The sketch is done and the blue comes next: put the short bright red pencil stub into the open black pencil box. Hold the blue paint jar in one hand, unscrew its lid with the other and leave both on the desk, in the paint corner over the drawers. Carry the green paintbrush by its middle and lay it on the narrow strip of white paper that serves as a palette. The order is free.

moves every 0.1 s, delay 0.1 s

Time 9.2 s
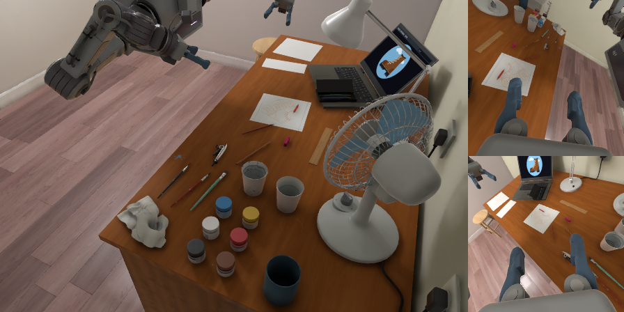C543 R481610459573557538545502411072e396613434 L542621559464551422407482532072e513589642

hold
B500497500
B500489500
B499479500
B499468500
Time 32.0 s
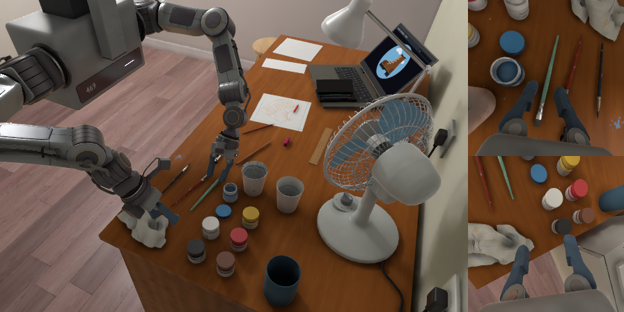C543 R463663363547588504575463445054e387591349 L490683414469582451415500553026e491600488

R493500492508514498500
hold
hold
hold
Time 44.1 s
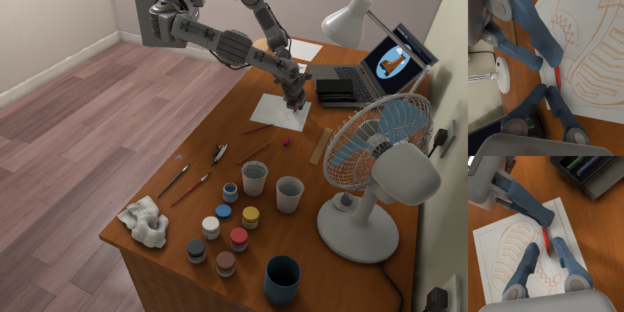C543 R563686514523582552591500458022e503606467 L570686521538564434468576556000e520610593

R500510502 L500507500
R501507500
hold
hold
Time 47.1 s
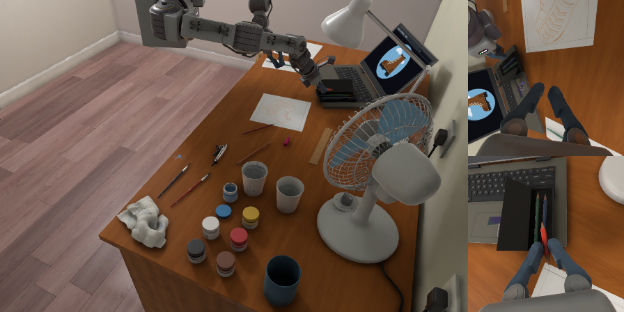C543 R592675527565576512521497402007e513608489 L550667558547578459441562551011e517573614

R511500505
R504500502501505497500
hold
hold
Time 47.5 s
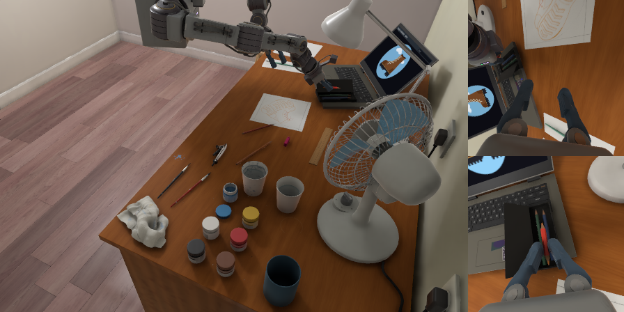C543 R597675529572570503504500400007e514611496 L550666559547579460440562551040e517572614

hold
hold
R506510504500501500500
R510519507
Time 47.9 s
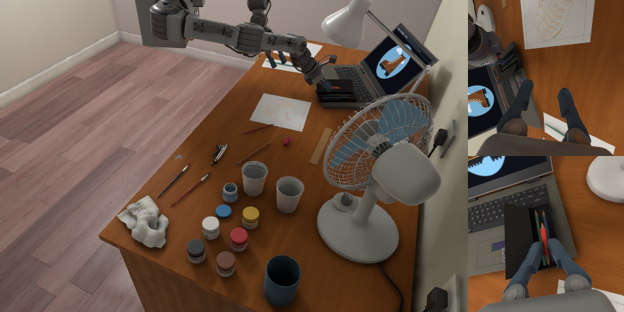C543 R598675529572569502503500400007e514611496 L550666559547579460440562551040e517572614

R510523507500502500500
R505521505500501500500
R502514501
R501508500500500500507
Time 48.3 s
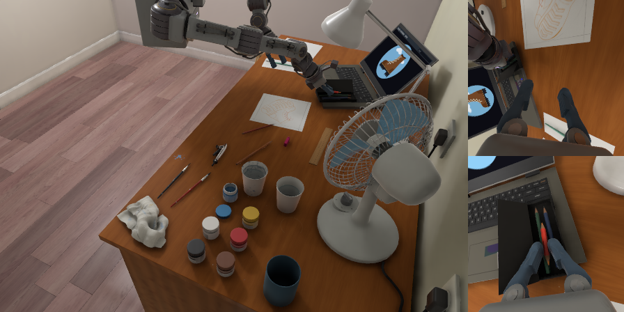C543 R600681531572570501502500400007e514616503 L550666559547579460440562551040e517572614

R500503500
R500501500
hold
hold
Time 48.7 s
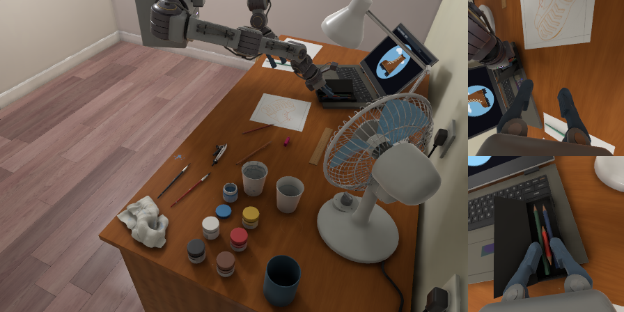C543 R600683531572570501502500400014e514618504 L550666559547579460440562551040e517572614

hold
R499498500
R494487499
R486475497500499501500
R472468494499497503500
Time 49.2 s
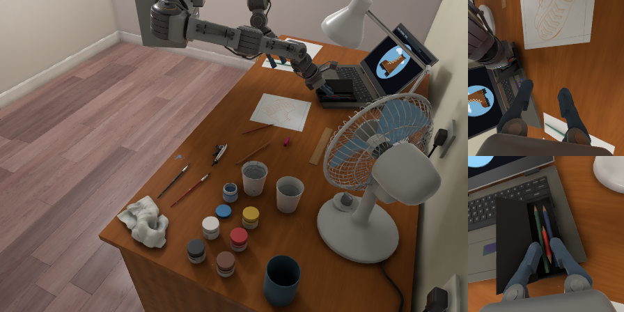C543 R599679531572570501502500400014e514615500 L550666559547579460440562551040e517572614

R459468492499495506526
R449473491498493508500
R443478490498492510500
R443483490498491510500
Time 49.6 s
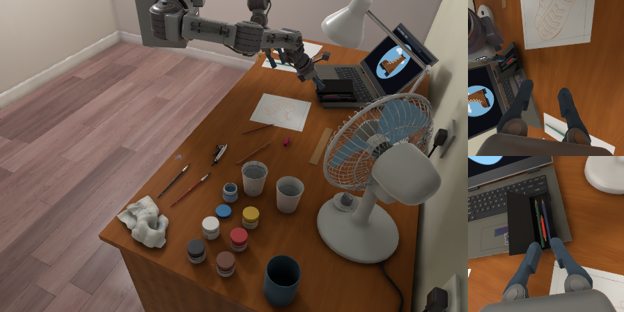C543 R584670529566575505508499400021e512606485 L550666559547579460440562551040e517572614

R445486490499491510500
R453489491499492509500
R462492493499494507500
R475495496
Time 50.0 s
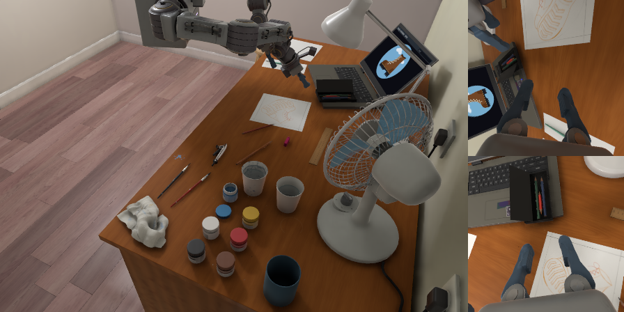C543 R568666526559580509517499401040e508601475 L550666559547579460440562551040e517572614

R487498498500498503500
hold
hold
hold
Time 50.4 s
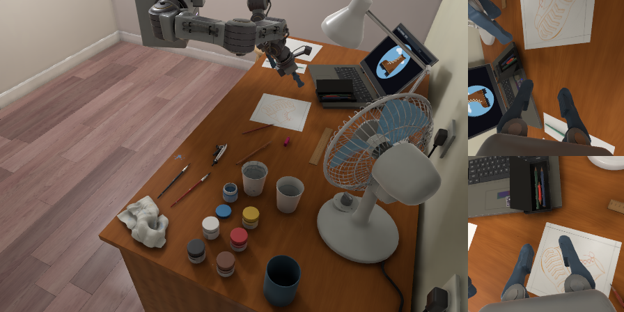C543 R565666525557582510519499402040e507600473 L550666559547579460440562551040e517572614

hold
hold
hold
hold
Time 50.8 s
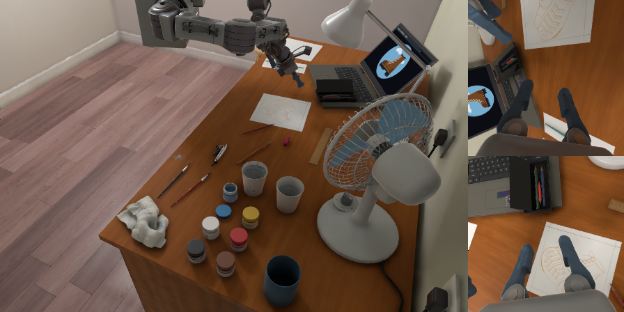C543 R565666525556582510519499402040e507600473 L550666559547579460440562551040e517572614

hold
hold
hold
hold
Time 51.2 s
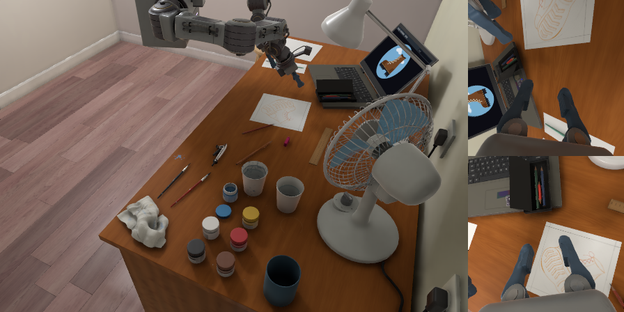C543 R565666525556582510519499402040e507600473 L550666559547579460440562551040e517572614

done
